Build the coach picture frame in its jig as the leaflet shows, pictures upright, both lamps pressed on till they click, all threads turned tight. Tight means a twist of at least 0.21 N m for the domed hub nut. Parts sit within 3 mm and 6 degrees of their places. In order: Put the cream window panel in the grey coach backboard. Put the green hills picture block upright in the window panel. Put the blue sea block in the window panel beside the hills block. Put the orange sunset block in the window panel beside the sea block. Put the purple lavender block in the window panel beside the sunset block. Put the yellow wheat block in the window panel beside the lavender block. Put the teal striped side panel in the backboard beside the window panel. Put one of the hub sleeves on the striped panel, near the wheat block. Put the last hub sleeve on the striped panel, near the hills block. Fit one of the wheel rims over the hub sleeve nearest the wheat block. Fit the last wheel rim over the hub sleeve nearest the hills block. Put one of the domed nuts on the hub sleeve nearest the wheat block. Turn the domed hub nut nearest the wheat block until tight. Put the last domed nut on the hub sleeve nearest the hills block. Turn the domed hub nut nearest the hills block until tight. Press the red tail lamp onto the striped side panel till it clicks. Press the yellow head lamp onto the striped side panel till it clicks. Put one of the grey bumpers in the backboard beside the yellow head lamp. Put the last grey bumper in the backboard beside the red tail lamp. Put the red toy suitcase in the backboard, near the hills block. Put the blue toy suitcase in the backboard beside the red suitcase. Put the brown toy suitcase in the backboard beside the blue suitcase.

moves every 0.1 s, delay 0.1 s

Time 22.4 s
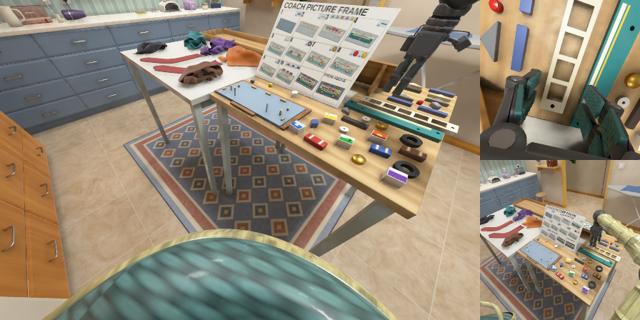C548 R633557390500600500427500431064e639492273

hold
R504507497
R509512492
R512519489
R512524488
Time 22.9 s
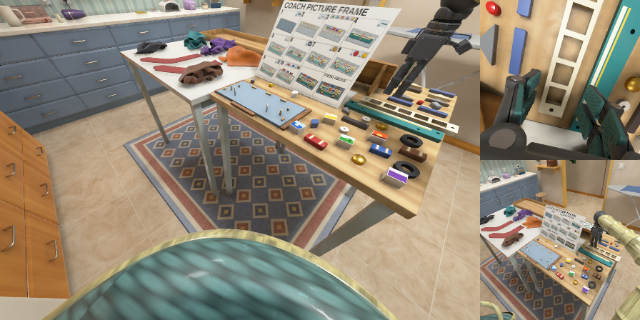C548 R636562387500600500427500431064e641493271

R509527492e513504483
R504526497e511505489
R501521500
R500514501500499500460
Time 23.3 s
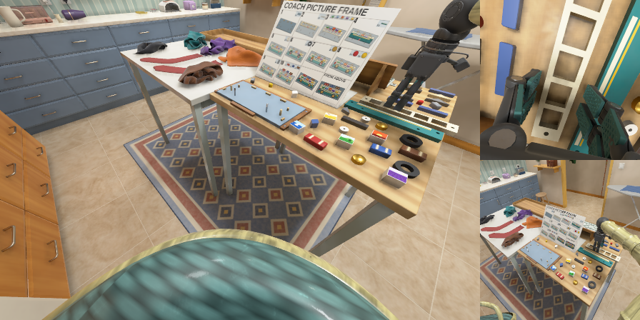C548 R638572384500600500427500431064e646497269

R500507501500500500460
R500504502500500500460
R500502501500500500460
R500502501500500500490
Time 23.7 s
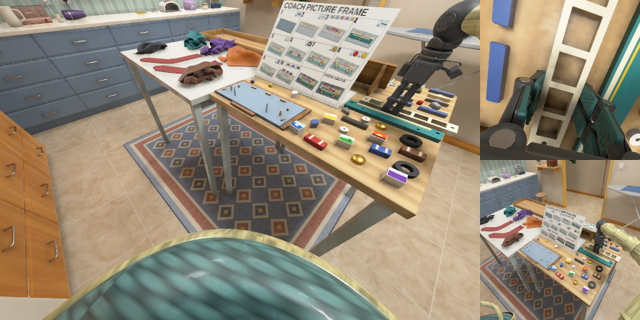C548 R638573384500600500428500431051e646497269

R500502501500500500490
R500502501500500500490
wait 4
R500495502
R500486502
R500478501
R499474500
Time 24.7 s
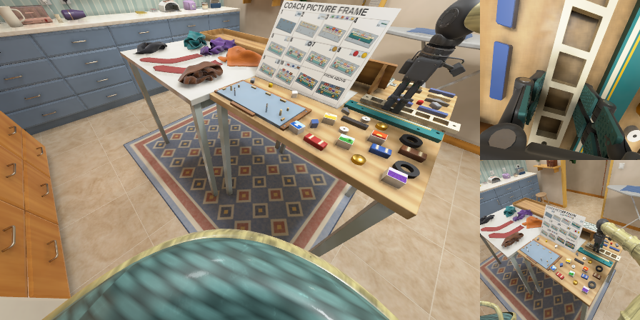C548 R638569385500600501428500431051e645495268

R495472494
R490472485499500500500e498484474
R480475470e501481460
R470480459e501479451
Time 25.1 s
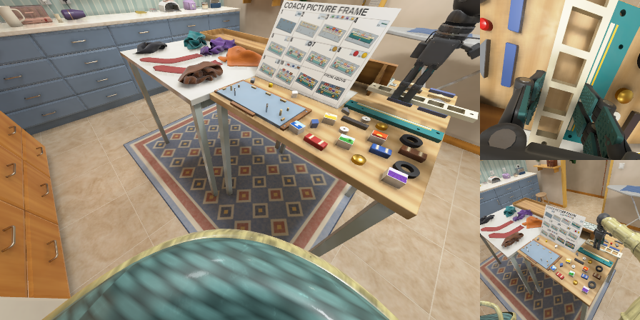C548 R635556380500600500428501431051e644490261

R461481456e498478451
R455482463e494479459
R448488481e486480478
R442495498e479480498
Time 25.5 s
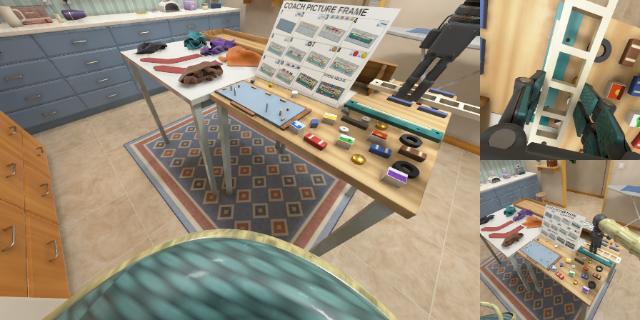C548 R618548363501600501428501431051e641482248

R440501514e474482513
R440504522e471484522
R442507527e470487526
R443509529e469488529
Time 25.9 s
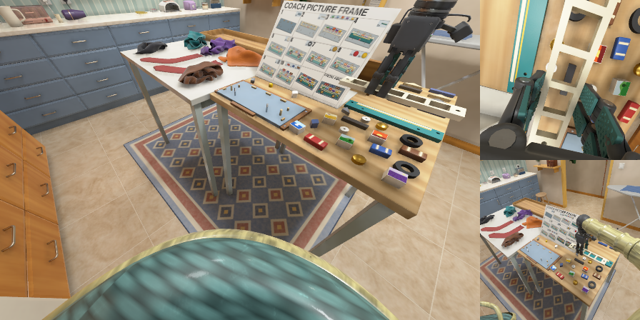C548 R593548367501600500428500431051e628476259

R443510531e467490530
R444509532e465492530
R444509531e464494530
R444509531e463495529
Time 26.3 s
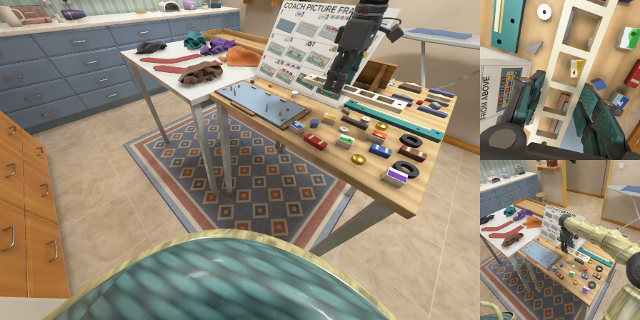C548 R566551381501600499428500431051e613474276

R443510531e462497529
R443510532e460499529
R444509532e459501528
R444509531e458503527
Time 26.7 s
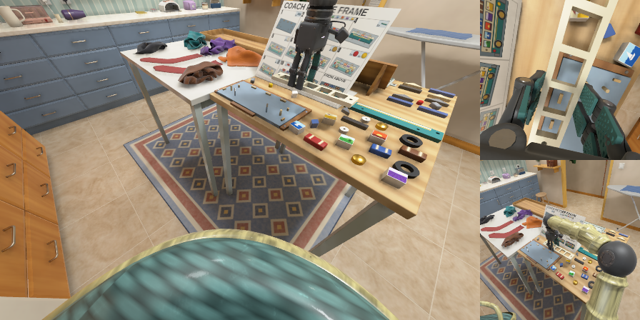C548 R541554393501600499428500431051e596476292

R445509530e458505526
R447510530e459506524
R454512526e464507520
R463515521e471506515
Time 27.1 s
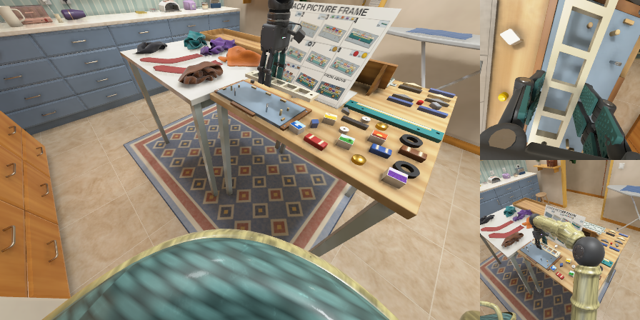C548 R521557403501600499428500431051e579482305

R479519513e484504507
R492521507e495500501
R499517502
R500510501
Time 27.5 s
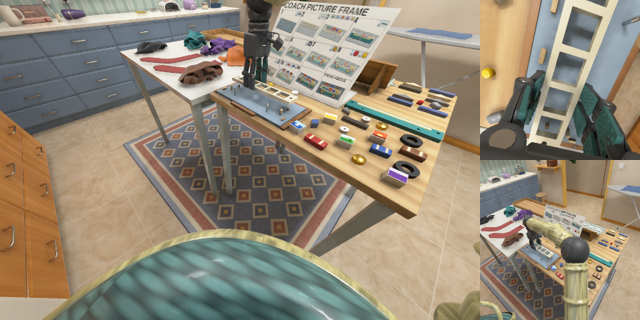C548 R513564408500600500428500431051e574485309

hold
hold
hold
R501503501
R501505501500501500500
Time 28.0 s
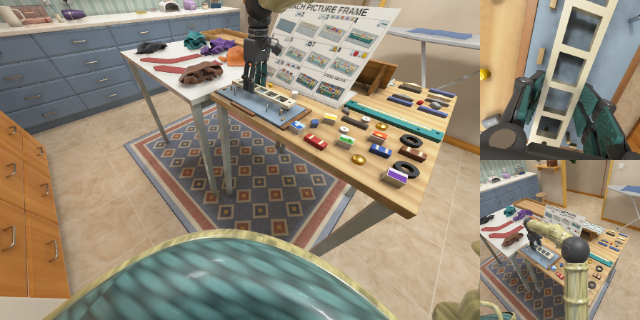C548 R513565408500600500428500431051e575485310

R501506501
R501506501
R501506501
R500506501
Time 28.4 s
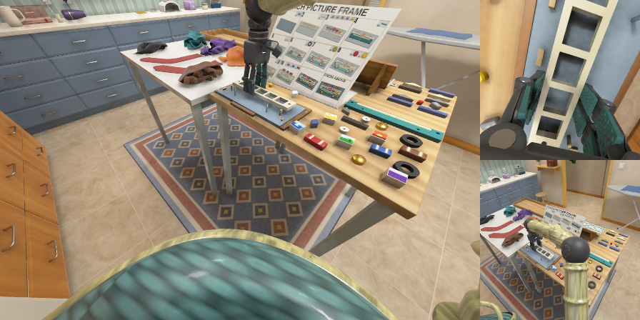C548 R514567408500600500427500431051e575485310

R500507501
R500508501
R500507502
R501505501
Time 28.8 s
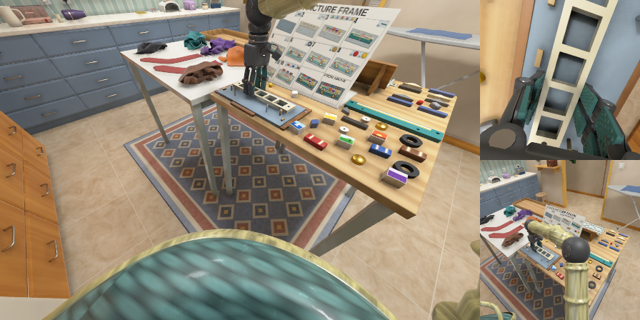C548 R514570408500600500427500431051e575486310

R501504501
hold
hold
hold
R500502501500500500510
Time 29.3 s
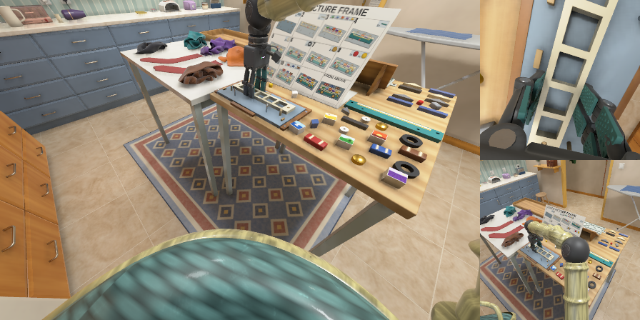C548 R514570408500600500427500431051e575486310

R500502501500500500506
hold
hold
R500500501
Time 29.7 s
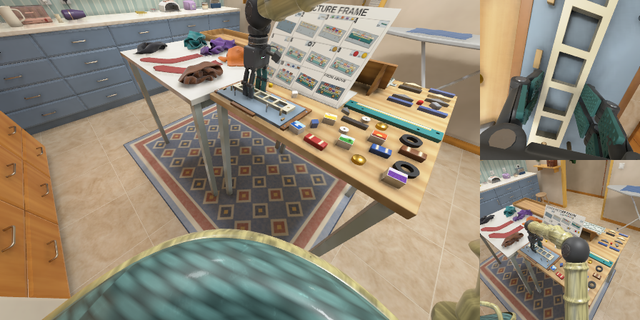C548 R514570408500600500427500431057e575486310

R500495501
R500488501
R501481501
R503479498
